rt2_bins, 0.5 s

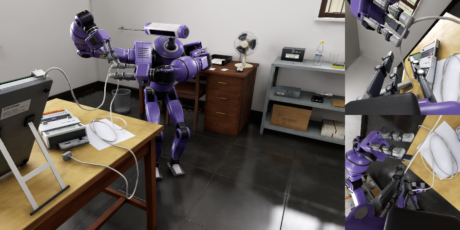R 518 -404 1110, 31 48 -82, -37 -73 -57, 3. L 595 -400 1070, -38 -93 -2, -59 26 -76, 41. Camera 1815 -473 1376, -88 26 -40, 28 96 1

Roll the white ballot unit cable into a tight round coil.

0 128 128 128 128 128 128 254 116 99 127 128 128 128 184
